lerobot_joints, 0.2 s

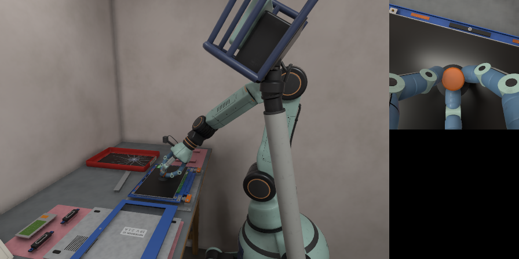R joints 17 -28 143 59 28 41, 373 -9 34, 62 18 -77, -13 -93 -33, 18, tips 0 -19 146, 16 7 146, -12 6 145. Torso joints 24. Base. Camera 123 760 435, 16 -95 -26, -99 -17 2
{"j1.pos": 16.8, "j2.pos": -27.6, "j3.pos": 143.0, "j4.pos": 59.3, "j5.pos": 27.7, "j6.pos": 41.0, "grip.pos": 12, "thumb_x.pos": 0.0, "thumb_y.pos": -19.3, "thumb_z.pos": 145.7, "index_x.pos": 16.0, "index_y.pos": 7.5, "index_z.pos": 145.9, "middle_x.pos": -12.3, "middle_y.pos": 5.9, "middle_z.pos": 145.4, "t1.pos": 23.6, "forward.pos": 0.0, "left.pos": 0.0, "turn_left.pos": 0.0}

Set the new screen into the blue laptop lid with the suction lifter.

{"j1.pos": 14.1, "j2.pos": -28.4, "j3.pos": 143.0, "j4.pos": 53.6, "j5.pos": 24.5, "j6.pos": 46.4, "grip.pos": 2, "thumb_x.pos": 2.0, "thumb_y.pos": 3.5, "thumb_z.pos": 133.6, "index_x.pos": -6.0, "index_y.pos": -13.3, "index_z.pos": 128.1, "middle_x.pos": -1.0, "middle_y.pos": -1.8, "middle_z.pos": 138.6, "t1.pos": 23.5, "forward.pos": 0.0, "left.pos": 0.0, "turn_left.pos": 0.0}
